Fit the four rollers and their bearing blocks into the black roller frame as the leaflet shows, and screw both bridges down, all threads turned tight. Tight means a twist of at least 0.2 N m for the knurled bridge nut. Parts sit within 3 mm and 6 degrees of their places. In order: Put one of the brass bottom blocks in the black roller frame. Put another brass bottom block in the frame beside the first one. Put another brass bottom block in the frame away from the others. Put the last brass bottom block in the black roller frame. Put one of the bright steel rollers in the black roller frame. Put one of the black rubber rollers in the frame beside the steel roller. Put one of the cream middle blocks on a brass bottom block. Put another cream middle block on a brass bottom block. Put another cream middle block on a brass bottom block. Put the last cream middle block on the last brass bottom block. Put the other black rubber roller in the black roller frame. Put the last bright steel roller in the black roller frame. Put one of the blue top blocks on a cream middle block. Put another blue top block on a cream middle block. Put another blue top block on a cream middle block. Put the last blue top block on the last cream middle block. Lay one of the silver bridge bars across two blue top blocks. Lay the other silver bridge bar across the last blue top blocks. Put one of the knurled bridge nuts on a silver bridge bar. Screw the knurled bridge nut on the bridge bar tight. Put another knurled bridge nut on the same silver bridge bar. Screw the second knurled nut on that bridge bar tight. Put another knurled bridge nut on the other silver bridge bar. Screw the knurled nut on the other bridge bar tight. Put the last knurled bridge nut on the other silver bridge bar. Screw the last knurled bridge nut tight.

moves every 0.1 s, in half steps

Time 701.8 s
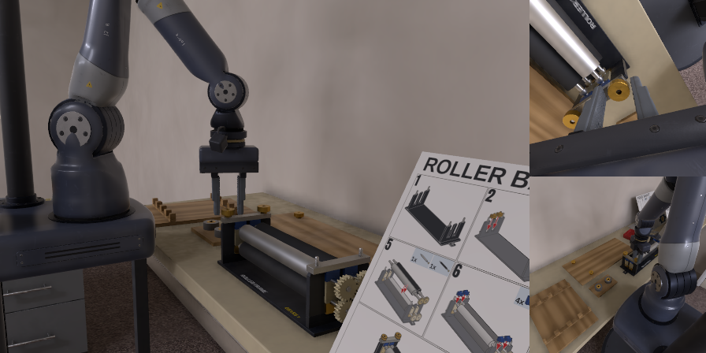C510 R482558477499600500403500475034e438428480

R500500500501392498500
R498500499501394498500
R498498499502394501500
R500498500502392501500
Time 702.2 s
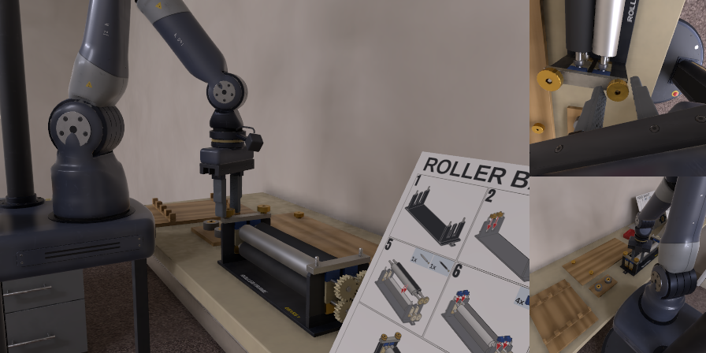C510 R482558477500600501453500412034e437428480

R500500500500394500500
R500500500500392500500
R500500500500392500500
R501500498500392500500
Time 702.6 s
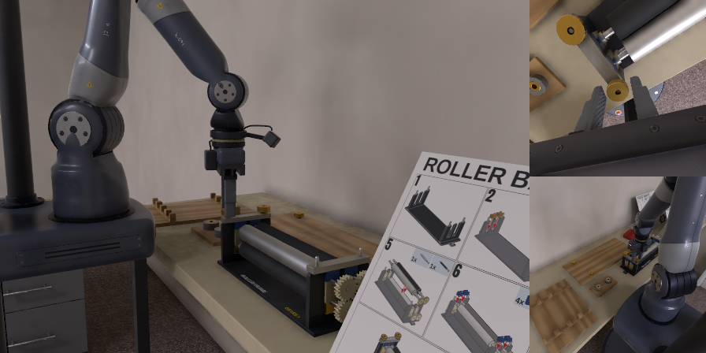C510 R482558477500600500531500405034e437428480

R500500500502392501500
R500500500502394501500
R500500500501392498500
R498500499501394498500
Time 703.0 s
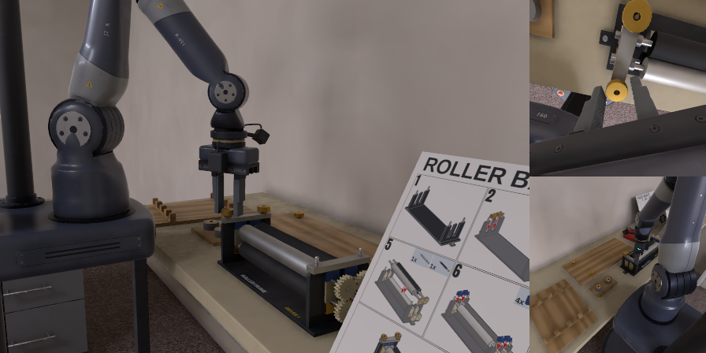C510 R482558477500600500591500458034e437428480

R498498499500394500500
R500498500500392500500
R500500500502392501500
R501500498502392501500
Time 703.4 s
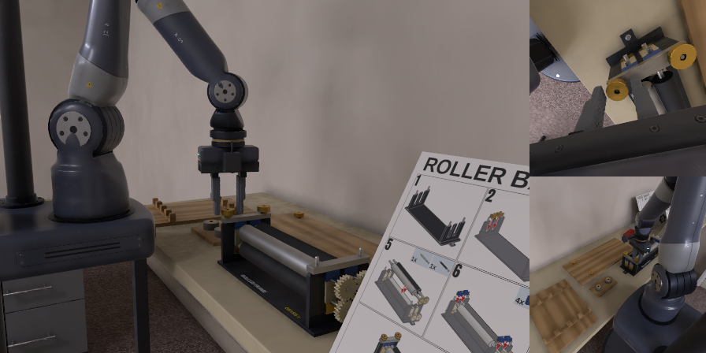C510 R482558477500600500593500537034e437428480

R501500498501392498500
R500500500501394498500
R500500500500398500500
R500500500500438500500
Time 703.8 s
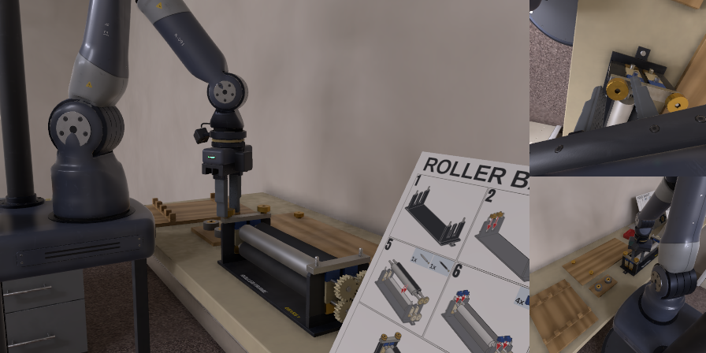C510 R482558477500600500538500592034e437428480

R500500500500478500500
hold
hold
R498500499500518500482
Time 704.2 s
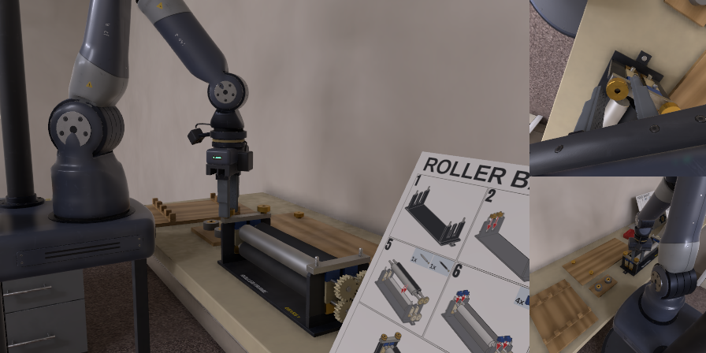C510 R482558477500600500529500596034e438428480

R498500499500538500500
R500500500500566500500
R500500500500592500500
R500500500500604500500
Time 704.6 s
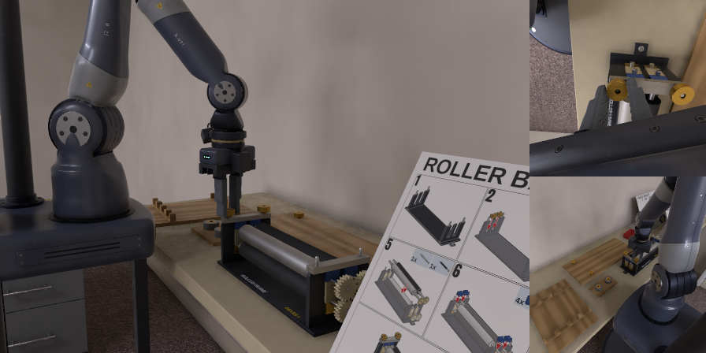C510 R482558477500600500570500571026e437428480

R500500500500608500500
R500500500500608500500
R500500500499606502500
R500500500499608502500
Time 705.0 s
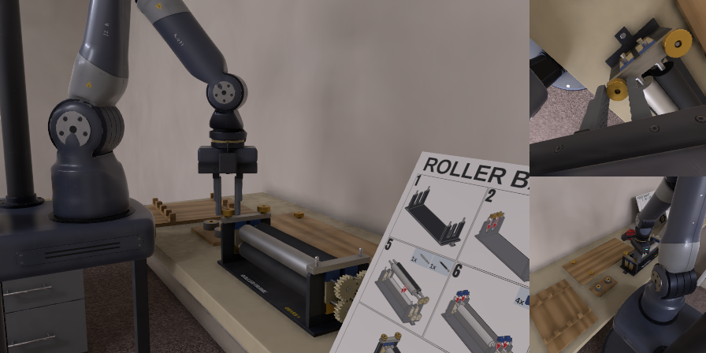C510 R482558477500600501600500498026e437428480

R502500501498606501500
R502500501498608501500
R502500501500606500500
R502500501500608500500
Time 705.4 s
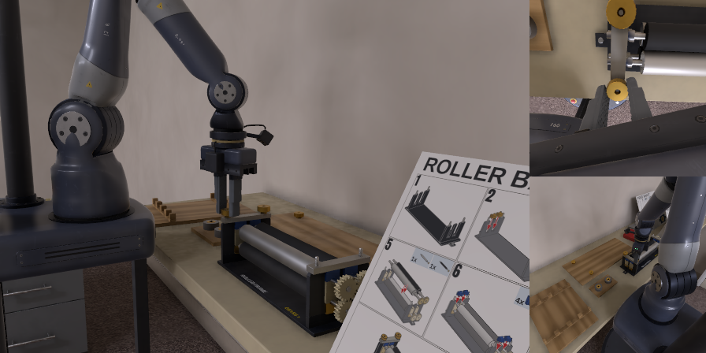C510 R482558477499600500567500426026e438428480

R502500499500608500500
R502500499498606499500
R502500499498608499500
R502500499498608499500
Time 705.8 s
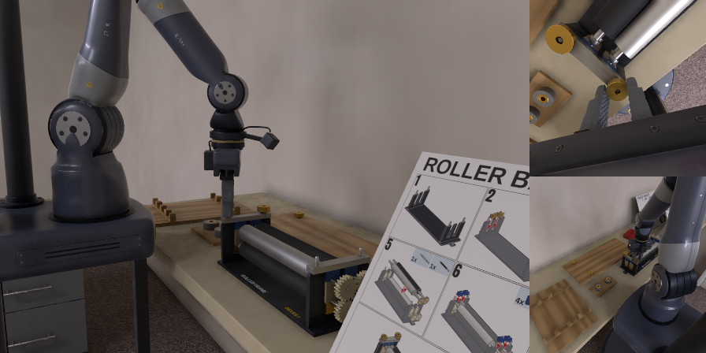C510 R482558477499600500492500400026e438428480

R502498499498608499500
R502498499498608499500
R502498499498606499500
R502498499498608499500
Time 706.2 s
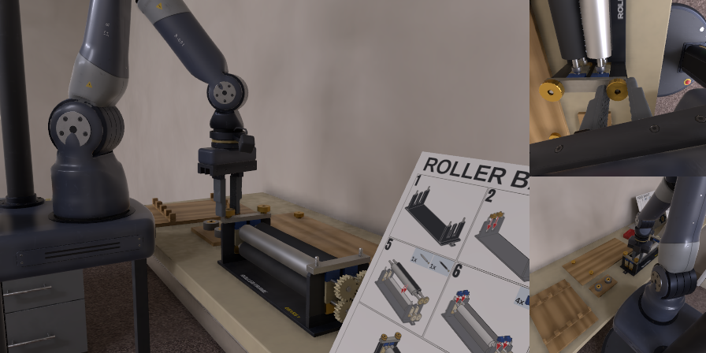C510 R482558477500600501422500437026e438428480

R502498499498608499500
R502498499498608499500
R501498498498608501500
R501498498498606501500
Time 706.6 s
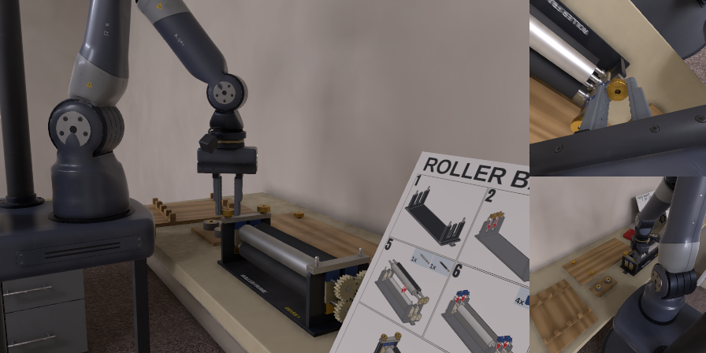C510 R482558477500600500401500514026e438428480

R501498498500608500500
R501498498500608500500
R501498498498606499500
R501498498498606501500
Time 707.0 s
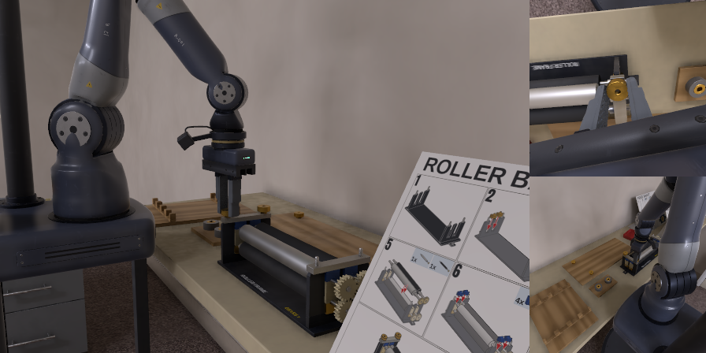C510 R482558477500600501442500582026e438428480

R501498498499602502500
R501498498500564500500
hold
hold
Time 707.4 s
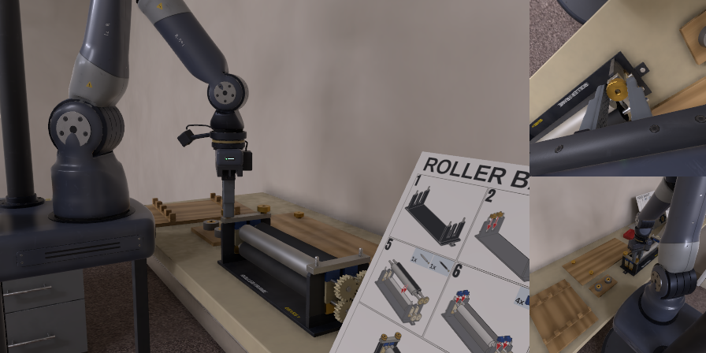C510 R482558477500600501487499599026e438429480

hold
R501498498500484500510
R501498498500464500509
R501498498501432498500
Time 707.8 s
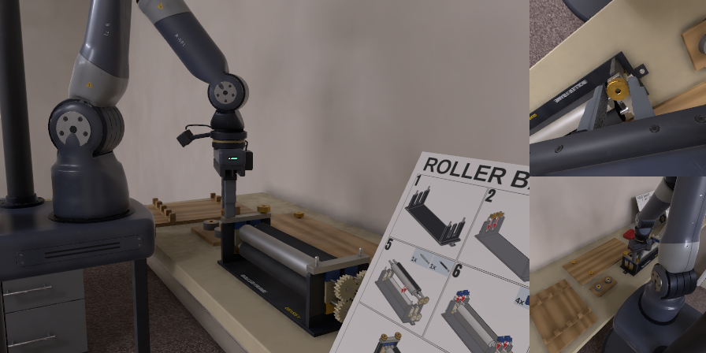C510 R482558477499600500475499597034e438428480

R500500500501406498500
R498500499500394500500
R498500499500394500500
R500500500502392501500
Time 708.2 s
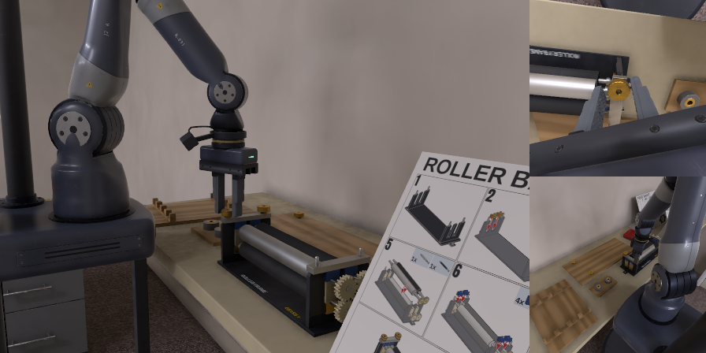C510 R482558476500600500415500552035e437428480

R500500500502394501500
R500500500500392500500
R500500500500394500500
R500498500502394501500
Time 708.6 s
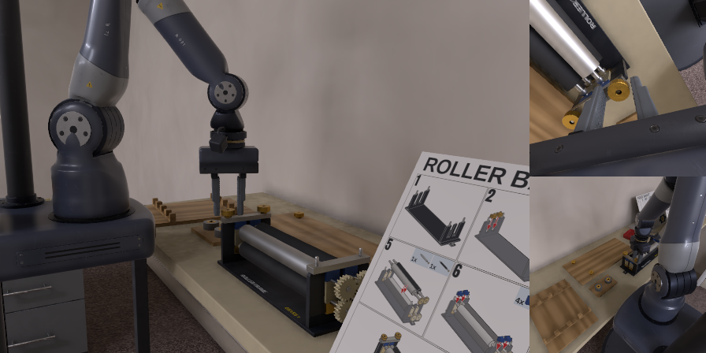C510 R482558477500600500403500475035e438428480

R500498500502392501500
R500500500501394498500
R500500500501392498500
R498500499502392501500
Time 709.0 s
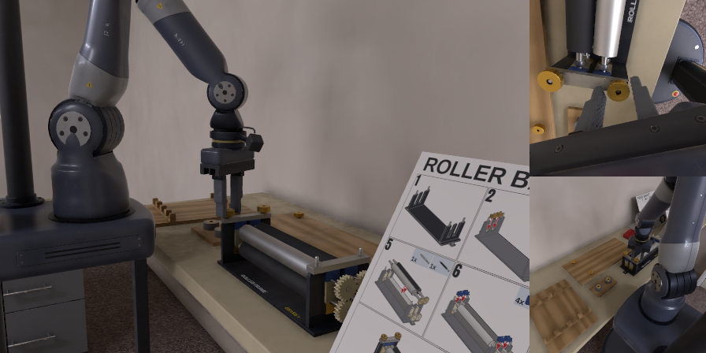C510 R482558477500600500452500412035e437428480

R498500499502392501500
R500500500500392500500
R500500500500392500500
R500500500500392500500
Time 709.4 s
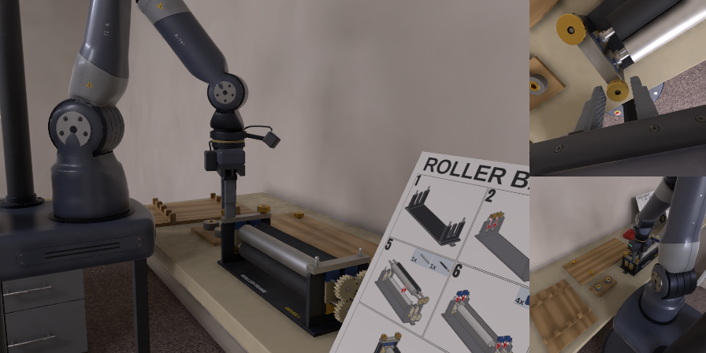C510 R482558477500600500532500405035e438428480

R501498498500394500500
R500498500502394501500
R500500500502394501500
R500500500501394498500
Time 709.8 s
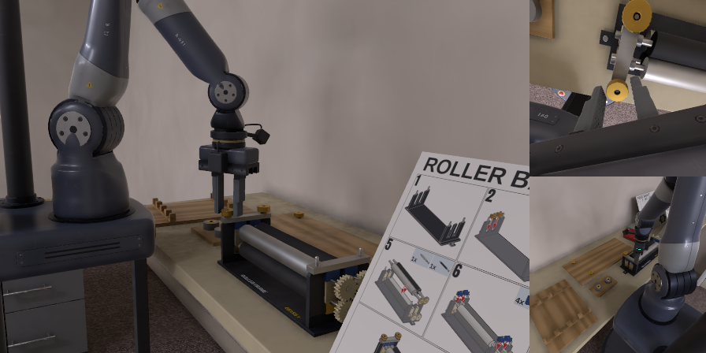C510 R482558477499600500590501457035e438429480

R500500500501392498500
R498500499500394500500
R499500498500392500500
R500500500502392501500
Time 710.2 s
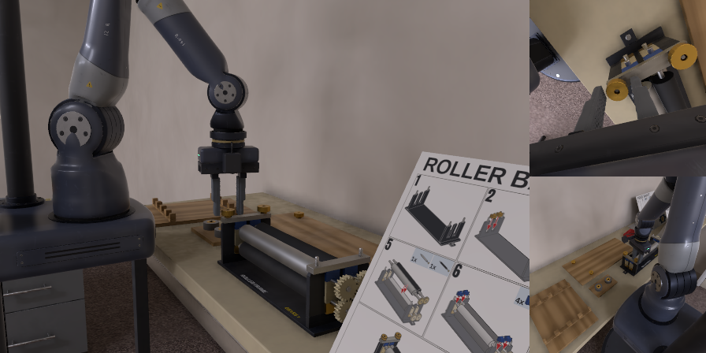C510 R482558477500600500593500537035e438428480

R500500500502394501500
R500498500501392498500
R500498500501400498500
R500500500500440500500
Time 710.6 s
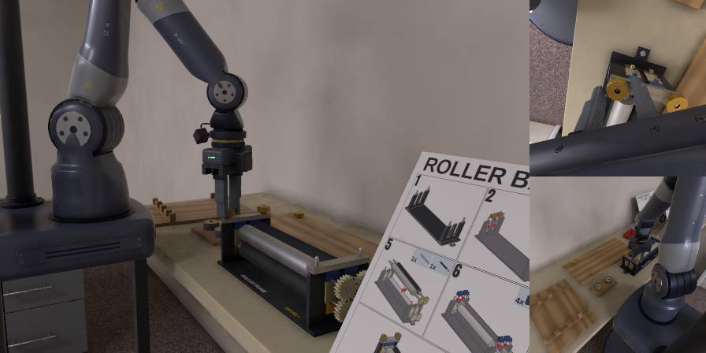C510 R482558477500600500538500592035e437428480

R501500498500480500500
hold
hold
R498500499500516500482
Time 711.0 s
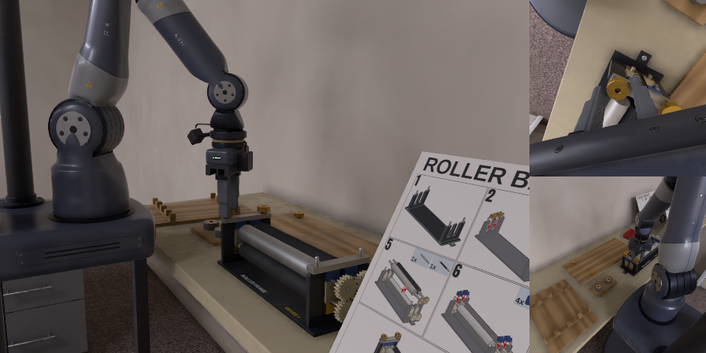C510 R482558477500600500530500595035e437428480

R500502500500536500500
R500502500500568500500
R500502500499594502500
R500500500499606502500
